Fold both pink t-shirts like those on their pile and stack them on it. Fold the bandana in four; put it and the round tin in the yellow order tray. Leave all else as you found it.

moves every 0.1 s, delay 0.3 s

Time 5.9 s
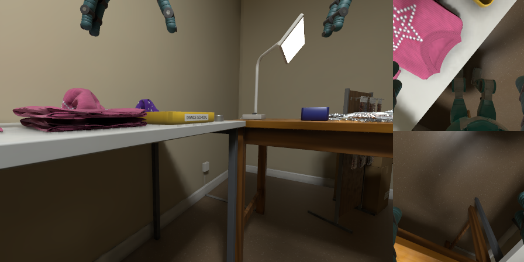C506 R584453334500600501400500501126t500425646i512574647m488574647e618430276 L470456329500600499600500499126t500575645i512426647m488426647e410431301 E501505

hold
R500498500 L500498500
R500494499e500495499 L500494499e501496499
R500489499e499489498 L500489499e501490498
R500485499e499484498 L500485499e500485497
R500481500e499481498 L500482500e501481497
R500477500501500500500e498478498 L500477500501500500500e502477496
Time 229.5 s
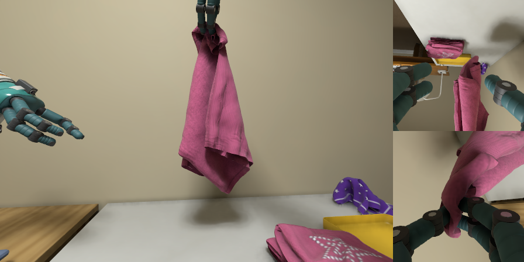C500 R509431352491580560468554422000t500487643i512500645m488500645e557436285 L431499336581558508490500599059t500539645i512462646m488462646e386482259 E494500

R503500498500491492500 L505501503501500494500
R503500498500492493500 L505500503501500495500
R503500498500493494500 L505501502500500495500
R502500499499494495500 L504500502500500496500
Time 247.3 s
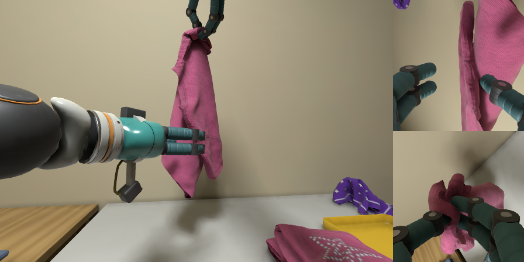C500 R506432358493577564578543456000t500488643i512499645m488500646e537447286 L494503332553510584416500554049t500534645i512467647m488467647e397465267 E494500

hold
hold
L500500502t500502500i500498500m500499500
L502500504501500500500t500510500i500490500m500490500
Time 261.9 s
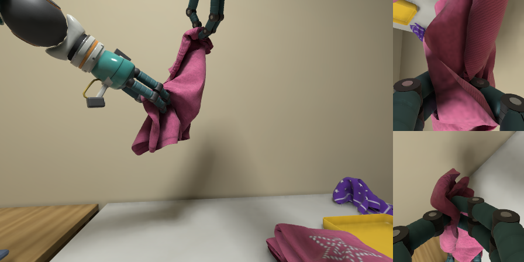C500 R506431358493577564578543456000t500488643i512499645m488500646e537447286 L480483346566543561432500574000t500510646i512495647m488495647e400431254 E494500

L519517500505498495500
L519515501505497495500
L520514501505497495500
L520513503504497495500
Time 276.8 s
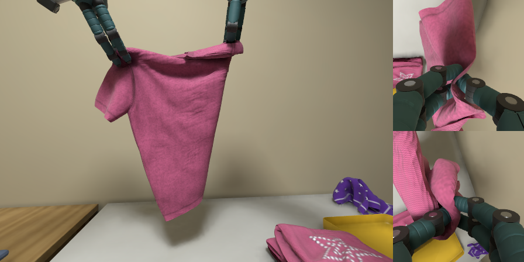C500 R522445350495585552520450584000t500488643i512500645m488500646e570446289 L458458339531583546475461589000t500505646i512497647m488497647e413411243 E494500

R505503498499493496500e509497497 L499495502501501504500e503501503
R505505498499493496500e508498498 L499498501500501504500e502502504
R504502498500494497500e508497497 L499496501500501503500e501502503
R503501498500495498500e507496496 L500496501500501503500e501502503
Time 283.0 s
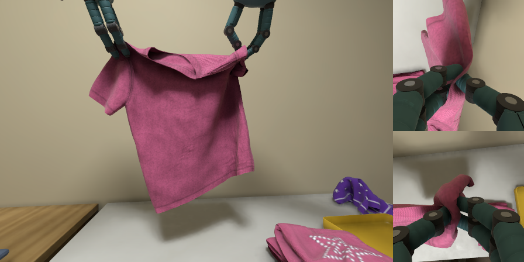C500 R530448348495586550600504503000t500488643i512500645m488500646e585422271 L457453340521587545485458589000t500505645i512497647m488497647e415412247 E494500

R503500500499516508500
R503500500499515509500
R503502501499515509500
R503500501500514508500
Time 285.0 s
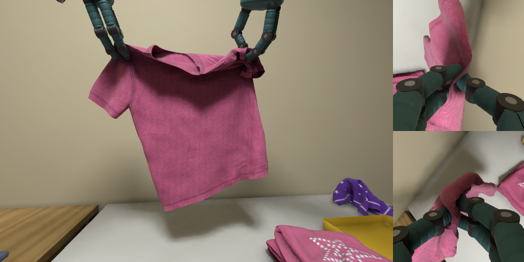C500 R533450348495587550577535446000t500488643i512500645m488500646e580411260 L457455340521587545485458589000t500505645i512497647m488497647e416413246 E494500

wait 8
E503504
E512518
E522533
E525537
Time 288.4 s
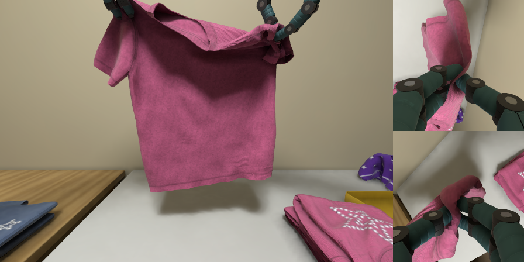C509 R540462333494588548578533448000t500488643i512500645m488500646e585402245 L465453333520588542495458591000t500505645i512497647m488497647e410408248 E500509

R497514482499495500500e504497492 L497504482500499502500e490502493
R498513482499495500500e505497492 L498504482500500502500e489504494
R498513482499496500500e505498493 L498504482499500502500e491502494
R499513482498496500500e506500494 L498506482499499502500e493501493
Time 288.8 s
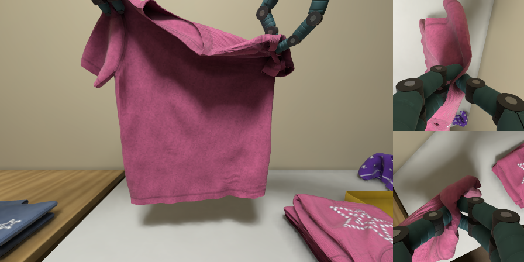C509 R537469326492589545581532452000t500488643i512500645m488500646e586400241 L463455326518589542496458591000t500505645i512497647m488497647e405408245 E500509

R499510482498495500500e507500492 L499505482500499502500e491502495
R500510481498495500500 L499505481499500502500e490507499
R500507480498495499500e511502493 L499503480498500501500e490504496
R500508480498495498500e512505497 L499506480497500500500e494501494
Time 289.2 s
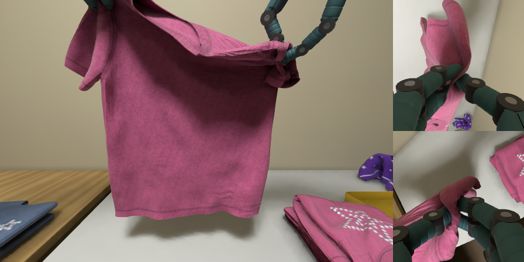C509 R536475318488589544585532457000t500488643i512500645m488500646e588400238 L463457318515589542497458591000t500505645i512497647m488497647e400409242 E500509

R501508480498494498500e514506497 L500506480496500500500
R501507478497494498500e512505496 L500505479496500500500e493504496
R500507477497494498500e511504496 L500505478497500500500e490507498
R500507478497495498500e511505497 L499506478497501500500
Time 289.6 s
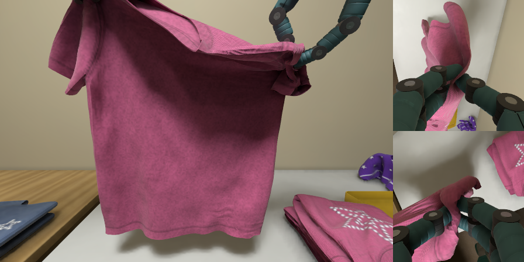C509 R536479310486591540588530463000t500488643i512500645m488500646e592400236 L462459309513591540497460592000t500505645i512497647m488497647e396411240 E500509

R500504480498495498500e509504496 L499504480497501500500
R500505481497496498500e508504497 L499506482496500501500
R501503483498496498500e508504497 L500504483
R501502486498496498500e508504498 L500504485498500500500e494506499
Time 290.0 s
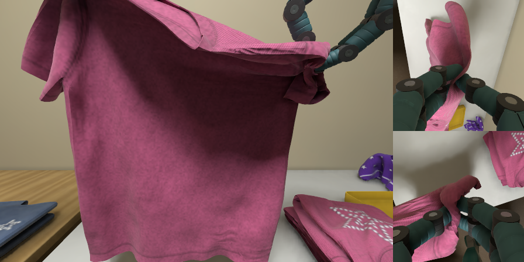C509 R536482300486592536592526470000t500488643i512500645m488500646e598403233 L462462300514592536498464593000t500505645i512497647m488497647e393413238 E500509

R500501488499497499500e506503497 L500502487498500500500e494506502
R499502490499498499500e505503499 L499504490
R500500492499498499500 L500501493499500500500
L500500496
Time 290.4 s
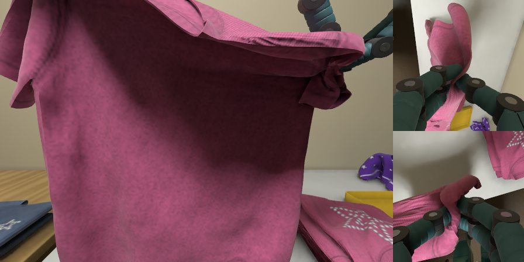C509 R536483292486594533594522475000t500488643i512500645m488500646e601404232 L462463292513593533498467594000t500505645i512497647m488497647e390414236 E500509

hold
R500500500
hold
hold
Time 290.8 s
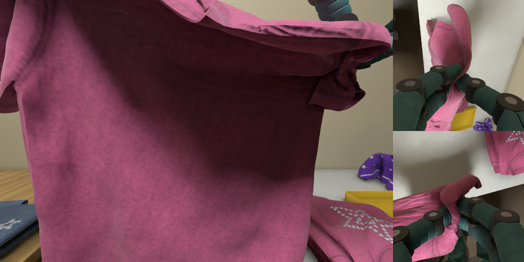C509 R536484289487594531595521478000t500488643i512500645m488500646e603405231 L462464289513594531498469595000t500505645i512497647m488497647e389415236 E500509

hold
hold
hold
hold
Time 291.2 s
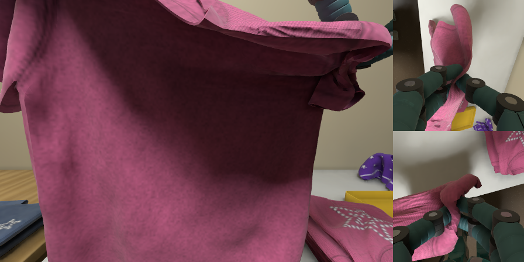C509 R536484289487594531595521478000t500488643i512500645m488500646e603405231 L462464289513594531498469595000t500505645i512497647m488497647e389415236 E500509

hold
hold
hold
hold
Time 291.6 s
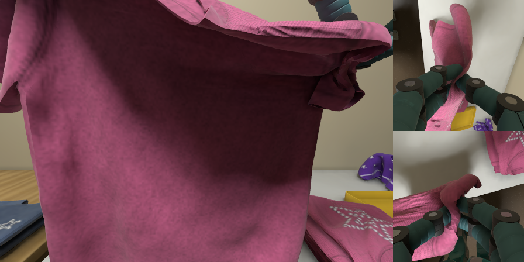C509 R536484289487594531595521478000t500488643i512500645m488500646e603405231 L462464289513594531498469595000t500505645i512497647m488497647e389415236 E500509

hold
hold
hold
hold
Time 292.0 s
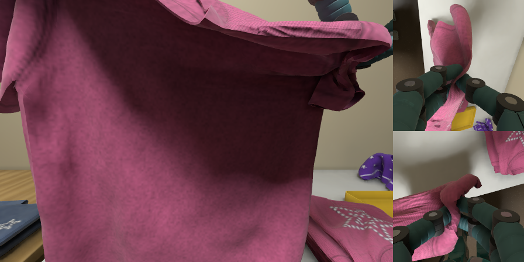C509 R536484289487594531595521478000t500488643i512500645m488500646e602405231 L462464289513594531498469595000t500505645i512497647m488497647e389415236 E500509

hold
hold
hold
hold
E500512
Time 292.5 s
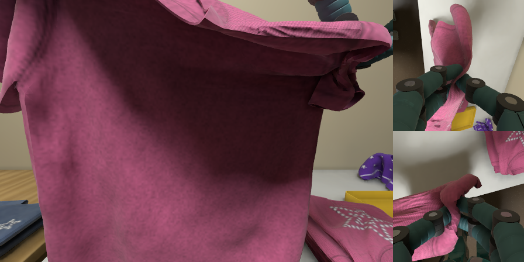C509 R536484289487594531595521478000t500488643i512500645m488500646e603405231 L462464289513594531498469595000t500505645i512497647m488497647e389415236 E500509

E500538
E500569
E500588
E500587
E500563
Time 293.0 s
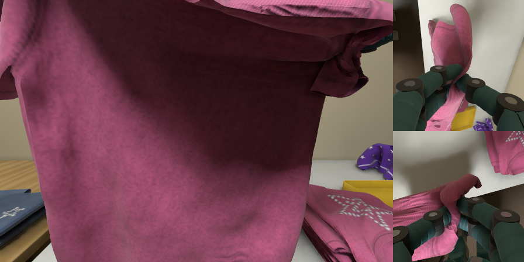C514 R536482289487594531595521478000t500488643i512500645m488500646e603403232 L462462289513594531498469595000t500505645i512497647m488497647e389413236 E500513

hold
hold
hold
hold
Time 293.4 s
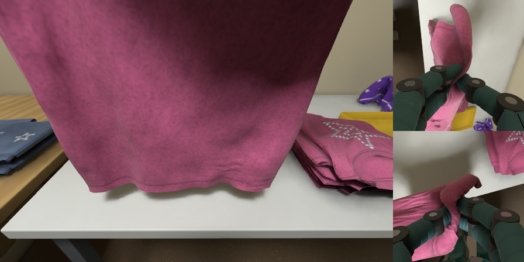C533 R536474291486594531595521478000t500488643i512500645m488500646e603395234 L462455291513594531497469595000t500505645i512497647m488497647e389406238 E500533

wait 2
R500503500 L499503500
R499507500500499500500 L500507501
R499510500e495497502 L500510502
R499511501500498499500e493496503 L500511503500500499500
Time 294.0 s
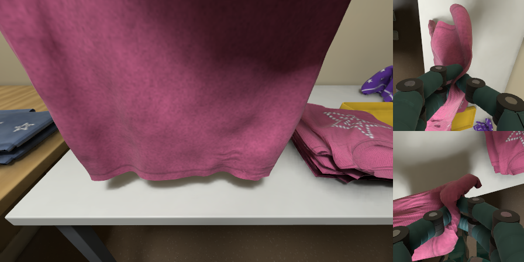C535 R536474292486594531595521478000t500488643i512500645m488500646e603395235 L462454291513594531497469595000t500505645i512497647m488497647e389405238 E500534

R499512502e492497505 L500512504
R499514504500498500500e493499507 L500514505
R499513506501498500500e493499507 L500514507
R500512507501498499500e494499507 L500512510
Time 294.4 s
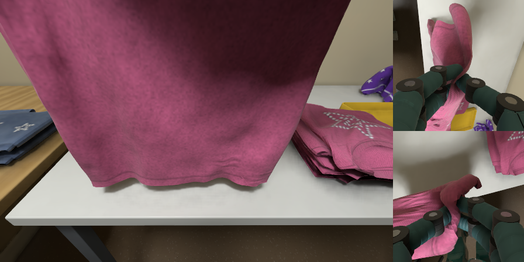C535 R535477292486594531596521480000t500488643i512500645m488500646e601394236 L462458292513594531497469595000t500505645i512497647m488497647e389407239 E500534

R500511510501498499500e493500509 L500510514501500500500
R500509515502499500500 L500509518
R500507518 L500508521502500500500
R500508518502499500500 L500509523
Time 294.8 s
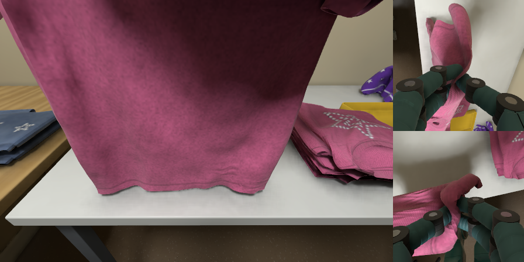C535 R535483294486594531596520483000t500488643i512500645m488500646e597394239 L462464295514594531497469595000t500505645i512497647m488497647e389408241 E500534

R500509518e498507515 L500510523
R501510518e499509516 L500510521
R500510517e500511517 L500510520
R500511516499500500500e503514518 L500512520
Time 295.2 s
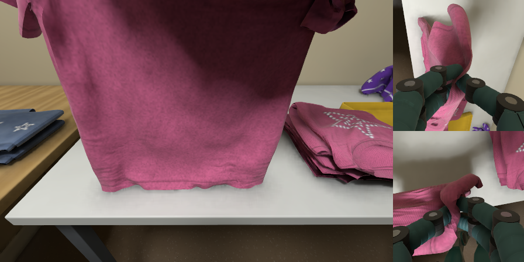C535 R535487301486593533597520485000t500488643i512500645m488500646e595395244 L462468304514594533497467594000t500505645i512497647m488497647e391409246 E500534

R500511515499501500500 L500512519499500500500
R501513515499501500500 L500513519
R500511515499500500500 L500512518499500500500
R500512515499500500500 L500513518
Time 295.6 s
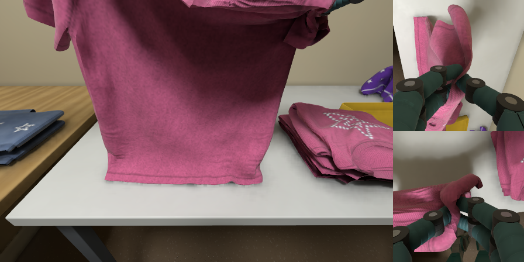C535 R535491309486593533597520485000t500488643i512500645m488500646e595400252 L462473313514593533497467594000t500505645i512497647m488497647e394411251 E500534

R500513515499501501500 L500513518499500500500e508504511
R500512515499501501500 L500513519e507504510
R500512515498501500500 L500513518499500500500e508506512
R500514515498501500500 L500515518e508508513
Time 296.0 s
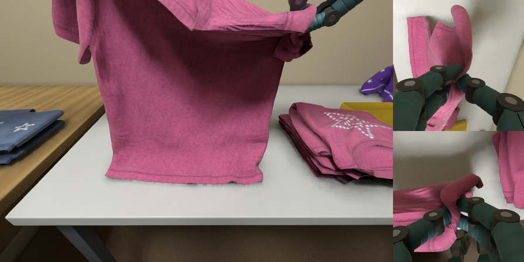C535 R535497316486594531597520484000t500488643i512500645m488500646e593403258 L462479321514594531497469595000t500505645i512497647m488497647e397413257 E500534

R500512516499501500500 L500513518499500500500e507508512
R500512516499501500500 L500513518499500500500e508508512
R501513514499501501500 L500514516499500500500
R500510513499501501500 L501511515499500500500
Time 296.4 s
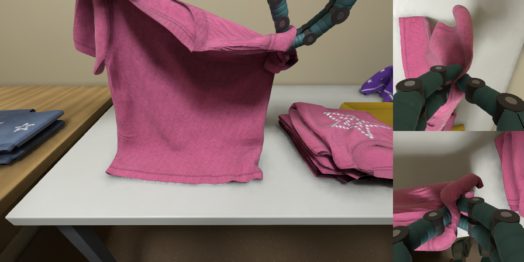C535 R535502322486595528596520481000t500488643i512500645m488500646e590408264 L462485329514595529497471596000t500505645i512497647m488497647e400416262 E500534

R500511512499501500500 L500511513499500500500
R500510511499501500500 L500510512
R500508509 L500508511499500500500
R500507507 L500507509
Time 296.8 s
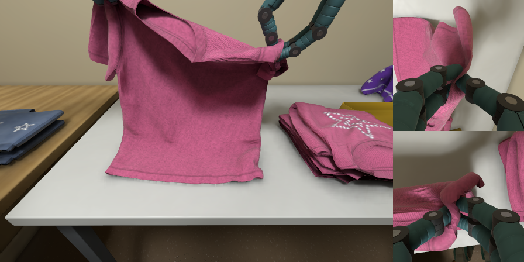C535 R534507329486595527596520480000t500488643i512500645m488500646e589413269 L462490336514595527497473596000t500505645i512497647m488497647e404420268 E500534

R500505506500501500500 L500506507
R500504505 L500504505
L500502503
hold
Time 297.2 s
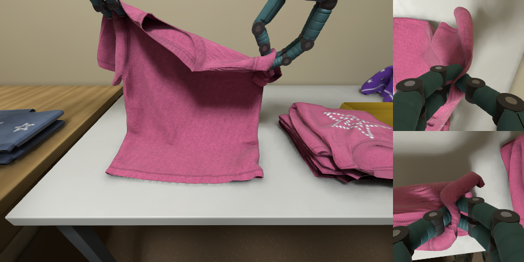C535 R534511333486596526596520478000t500488643i512500645m488500646e587416273 L462494341514596525497475597000t500505645i512497647m488497647e406423271 E500534

hold
hold
hold
hold
hold
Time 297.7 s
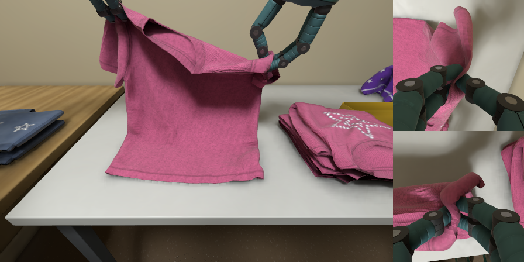C535 R534512334486596526595520478000t500488643i512500645m488500646e586417273 L462496342514596526497474597000t500505645i512497647m488497647e407424272 E500534

hold
R500500499 L500499498 B501500500
R501500497 L500499496 B503500500
R501500494 L500500494 B506500500
R501500493499500500500 L500501493 B508501500
R501500491 L500500491 B510501500
R500500489 L500500489 B512501500
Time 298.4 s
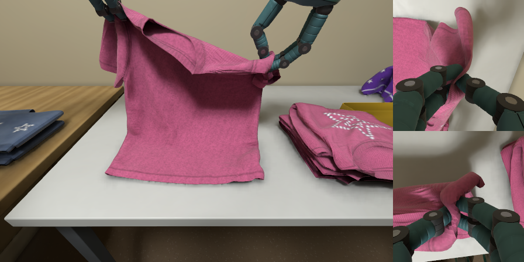C535 R535512333486595526595520478000t500488643i512500645m488500646e587417273 L462495341514596526497474597000t500505645i512497647m488497647e406423271 E500534

R501500487 L500500487 B514501500
R501501486e500492494 L501501487 B514501500
R501501485e500491493 L501500486 B515500500
R501499485e501492493 L500499485 B515500500
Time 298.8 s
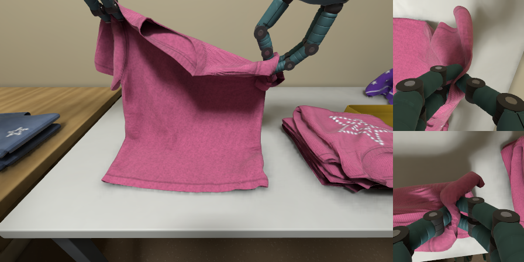C535 R535512329486596526595520478000t500488643i512500645m488500646e588415271 L462495336514596526497474597000t500505645i512497647m488497647e404422269 E500534

R502500485e502494494 L501500485 B515501500
R502500485e502494494 L501501485 B515501499
R500500486e499492494 L500500486 B514501499
R500499488e491487493 L500499488 B513501500
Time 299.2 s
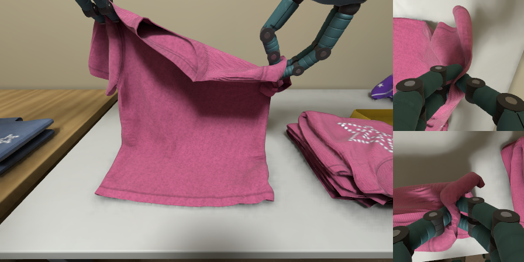C535 R535512322486596526595520478000t500488643i512500645m488500646e588412268 L463496330514596526497474597000t500505645i512497647m488497647e402421266 E500534

R501500488e487485493 L500499488 B512501500
R501499490e490487493 L500499490 B510501500
R501501492e492492496 L500502492 B508500500
R501499494e493493496 L501499494 B506500500
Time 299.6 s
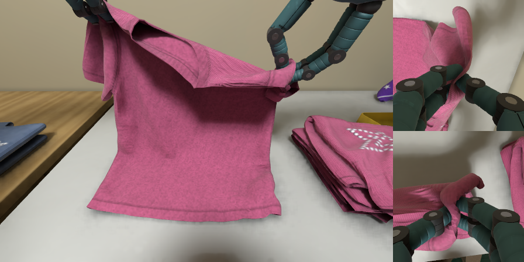C535 R536512316486596526595520478000t500488643i512500645m488500646e587408265 L463496324514596526497474597000t500505645i512497647m488497647e400419264 E500534

hold
L500500498
hold
hold
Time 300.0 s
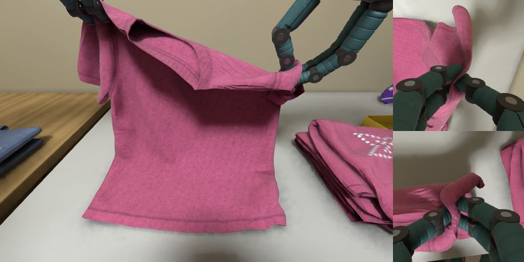C535 R536512313486596525595520478000t500488643i512500645m488500646e583403263 L463496321514596526497475597000t500505645i512497647m488497647e399418262 E500534

hold
hold
hold
hold
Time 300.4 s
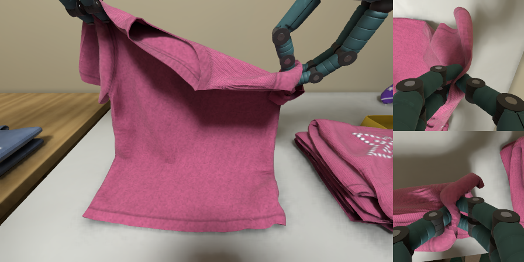C535 R536512313486596525595520478000t500488643i512500645m488500646e583403263 L463496321514596526497474597000t500505645i512497647m488497647e399418263 E500534

hold
hold
R500500500
hold
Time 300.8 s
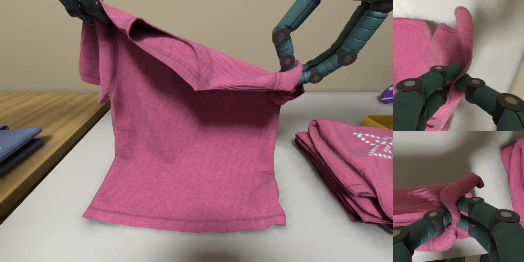C535 R536512313486596525595520478000t500488643i512500645m488500646e583403263 L463496321514596526497475597000t500505645i512497647m488497647e399418263 E500534

hold
hold
hold
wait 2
R500502502499500500500 L500502503499500500500
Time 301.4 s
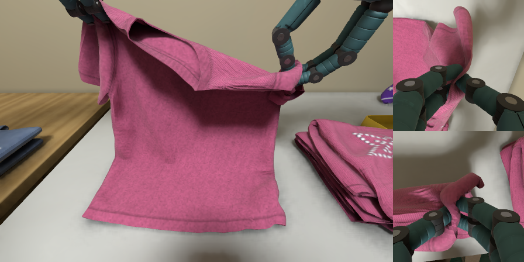C535 R536512313486596525595520478000t500488643i512500645m488500646e583403263 L463496321514596526497475597000t500505645i512497647m488497647e399418263 E500534

R500504505498500500500 L500505506498500500500
R500508508497501500500 L500509510497500500500
R500510510496501500500 L500511513497500500500
R500511511496501500500 L499512515496500500500
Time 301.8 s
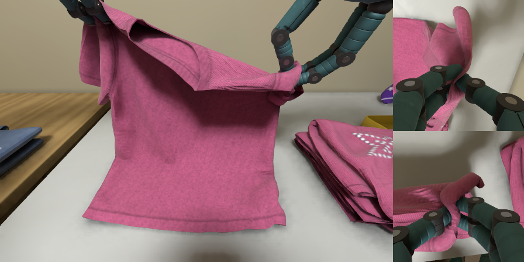C535 R536513314486596524595520477000t500488643i512500645m488500646e583404264 L463496322514596525497475597000t500505645i512497647m488497647e399419263 E500534

R500511511496501501500 L499513515496500501500
R500511511496501501500 L500513515496500501500
R500510511495501500500 L500513515496501500500
R500510511496501500500 L500512515496501500500
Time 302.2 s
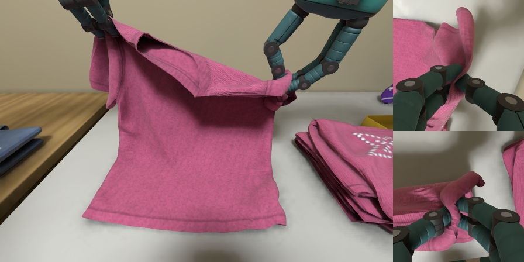C535 R536517318486597519595518475000t500488643i512500645m488500646e584409269 L463501327514597519497481598000t500505645i512497647m488497647e402422268 E500534

R500510511496501500500 L499511514496500500500
R500508509497501500500 L500509511497500500500
R500506506498501500500 L500507508498500500500
R500503502
